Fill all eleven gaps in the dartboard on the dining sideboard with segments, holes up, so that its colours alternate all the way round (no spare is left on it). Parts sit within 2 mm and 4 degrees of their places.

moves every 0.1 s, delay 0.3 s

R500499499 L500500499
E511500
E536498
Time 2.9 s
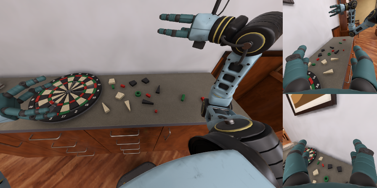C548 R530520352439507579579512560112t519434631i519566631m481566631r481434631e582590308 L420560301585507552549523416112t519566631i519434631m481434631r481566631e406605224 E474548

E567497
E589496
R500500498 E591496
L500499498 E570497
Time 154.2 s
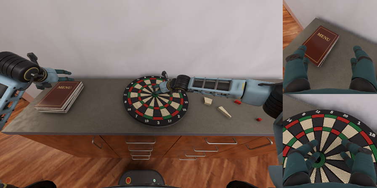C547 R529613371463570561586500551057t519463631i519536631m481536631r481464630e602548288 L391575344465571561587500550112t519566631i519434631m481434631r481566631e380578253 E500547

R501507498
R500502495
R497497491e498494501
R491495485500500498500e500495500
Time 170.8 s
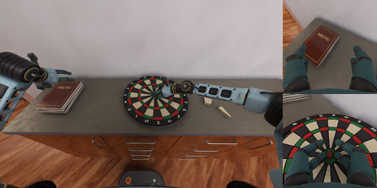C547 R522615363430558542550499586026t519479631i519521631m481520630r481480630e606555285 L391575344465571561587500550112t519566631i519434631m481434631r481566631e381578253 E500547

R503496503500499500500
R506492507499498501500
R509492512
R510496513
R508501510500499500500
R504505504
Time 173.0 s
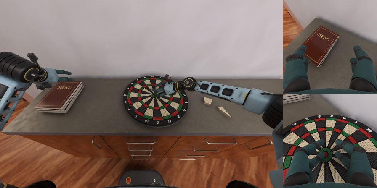C547 R524613365428558540548500588027t519478631i519522631m481522631r481478631e606556284 L391575344465571561587500550112t519566631i519434631m481434631r481566631e380578253 E500547

hold
hold
R500499498
hold
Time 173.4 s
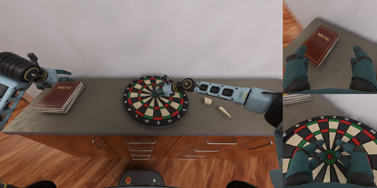C547 R522612363429558539548500588027t519478631i519522631m481522631r481478631e607555284 L391575344465571561587500550112t519566631i519434631m481434631r481566631e381578253 E500547

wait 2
R517494487497500495500t500488500i500512500m500512500r500488500e509483492 Le500500501
R533489474495500490500t500476500i500524500m500524500r500476500e517472482
R546488465493499487500t500469500i500531500m500531500r500469500e524470472
R548494462492499487500e523478470
R542502467493499488500
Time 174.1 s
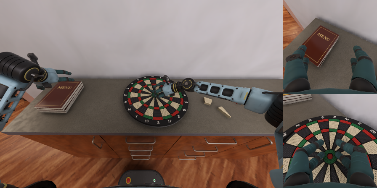C547 R523612362429559539548500588031t519476631i519523631m481523631r481477631e607554283 L391575344465571561587500550112t519566631i519434631m481434631r481566631e381578253 E500547

R535508473494499490500
R526510479495499492500
R520509484496499493500
R512506489
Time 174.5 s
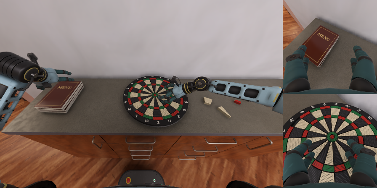C547 R538610351438571534548500588089t519446631i519552631m481552632r481448631e615546274 L391575344465571561587500550112t519566631i519434631m481434631r481566631e380578253 E500547

hold
hold
hold
hold
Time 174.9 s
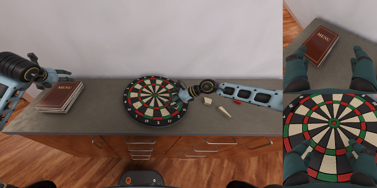C547 R546613345444577530547500588092t519446631i519554631m481554631r481446631e618545269 L391575344465571561587500550112t519566631i519434631m481434631r481566631e380578253 E500547

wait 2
B500497500
B500491500
B500484500
B500478500
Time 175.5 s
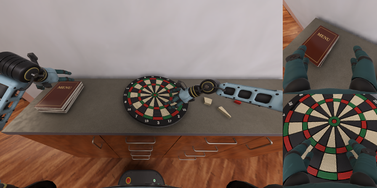C547 R546613345444578530547500588092t519446631i519554631m481554631r481446631e618545269 L391575344465571561587500550112t519566631i519434631m481434631r481566631e380578253 E500547

B500472500
B500465499
B500459499
B500454499
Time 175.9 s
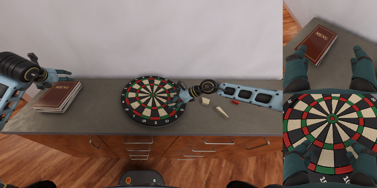C547 R547613345445578530547500588092t519446631i519554631m481554631r481446631e619545269 L391575344465571561587500550112t519566631i519434631m481434631r481566631e381578253 E500547

B500450500
B500445500
B500440500
B500436499
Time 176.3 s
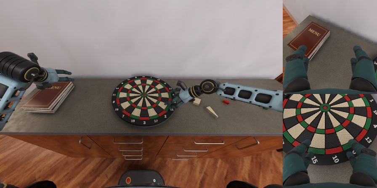C547 R546613345445578530547500588092t519446631i519554631m481554631r481446631e619545269 L391575344465571561587500550112t519566631i519434631m481434631r481566631e381578253 E500547

B500434499
B500431499
B500428499
B500426499
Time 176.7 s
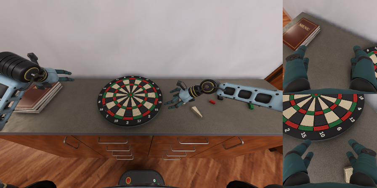C547 R546613345445578530547500588092t519446631i519554631m481554631r481446631e619545269 L391575344465571561587500550112t519566631i519434631m481434631r481566631e381578253 E500547

B500426499
B500426499
B500425499
B500426499
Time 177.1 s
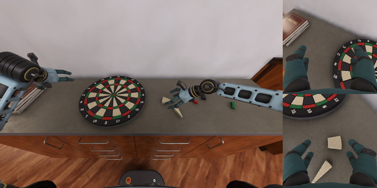C547 R546613345444578530547500588092t519446631i519554631m481554631r481446631e618545269 L391575344465571561587500550112t519566631i519434631m481434631r481566631e381578253 E500547

B500427499
B500429499
B500431500
B500435500
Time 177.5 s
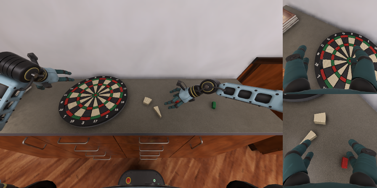C547 R546613345444578530547500588092t519446631i519554631m481554631r481446631e618545269 L391575344465571561587500550112t519566631i519434631m481434631r481566631e380578253 E500547

B499438499
B499442499
B500447499
B500452500
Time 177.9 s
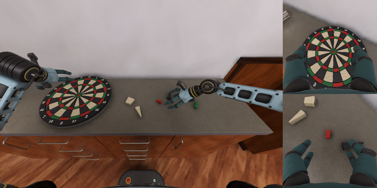C547 R546613345444578530547500588092t519446631i519554631m481554631r481446631e618545269 L391575344464571561587500550112t519566631i519434631m481434631r481566631e380578253 E500547

B500457499
B500462500
B500468500
B500474500
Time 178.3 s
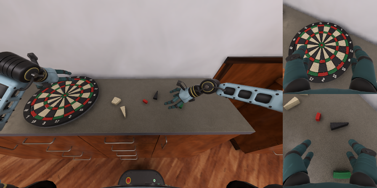C547 R546613345444577530547500588092t519446631i519554631m481554631r481446631e617545269 L391575344464571561587500550112t519566631i519434631m481434631r481566631e380578253 E500547

B500480499
B500487500
B500494500
hold
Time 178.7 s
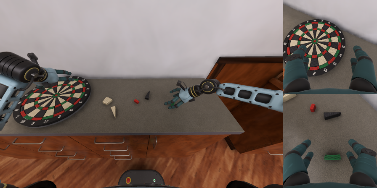C547 R546613345444577530547500588092t519446631i519554631m481554631r481446631e617545269 L391575344464571561587500550112t519566631i519434631m481434631r481566631e380578253 E500547

hold
hold
hold
hold
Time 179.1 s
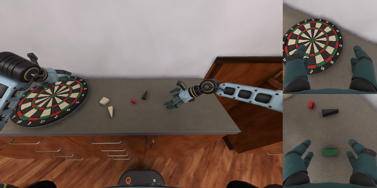C547 R546613345444578530547500588092t519446631i519554631m481554631r481446631e618545269 L391575344464571561587500550112t519566631i519434631m481434631r481566631e380578253 E500547

R497509501t500508500i500492500m500492500r500508500
R493519503500499500500t500511500i500488500m500489500r500512500
R493523503t500511500i500488500m500489500r500512500
R496521501t500511500i500489500m500489500r500512500
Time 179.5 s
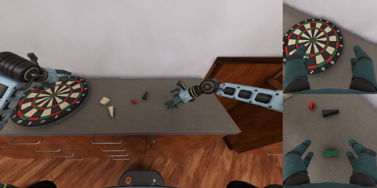C547 R546613345444578530547500588092t519446631i519554631m481554631r481446631e618545269 L391575344465571561587500550112t519566631i519434631m481434631r481566631e380578253 E500547

R499514499t500511500i500488500m500489500r500512500
R500508498t500511500i500488500m500489500r500512500
Rt500503500i500498500m500497500r500502500
Rt500504499i500494499m500493499r500507499
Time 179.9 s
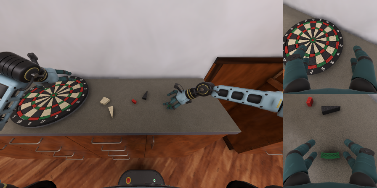C547 R544620346444578529546500589068t519458631i519542631m481543631r481458631e616547272 L391575344465571561587500550112t519566631i519434631m481434631r481566631e381578253 E500547

Rt500505499i500492499m500491499r500509499
Rt500506499i500491499m500490499
Rt500505500i500493499m500491499r500509499
R500498499t500503500
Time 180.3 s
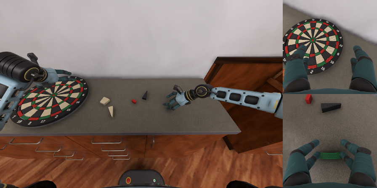C547 R544622346444578529546500589052t519466631i519534631m481535631r481466631e616548273 L391575344465571561587500550112t519566631i519434631m481434631r481566631e380578253 E500547

R500488499
R501478499500502500500t500498501i500504501m500495500r500504500
R504473498501508501500m500494500
R507476497502515501500m500493500r500505500e509494484
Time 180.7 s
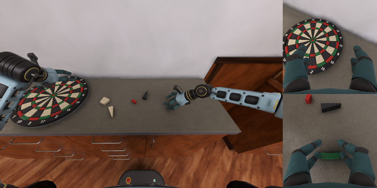C547 R544622346444578529546500589036t519473630i519525630m481534631r481468631e616548273 L391575344465571561587500550112t519566631i519434631m481434631r481566631e380578253 E500547

R509482496502521501500t500499500r500506500e511500481
R510488495502524500500m500492499r500507499e510502482
R511491496502525500500m500491499r500508499
R510492496503525500500r500509499
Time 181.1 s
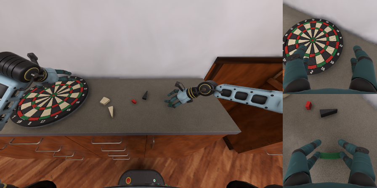C547 R545615346446577534553499585041t519471631i519528631m481533632r481467632e618545269 L391575344465571561587500550112t519566631i519434631m481434631r481566631e380578253 E500547

R510493496503525500500m500490498r500510498
R510493496503525500500m500490498
R511494496503525500500m500489498r500511498
R511494496503525500500r500512498
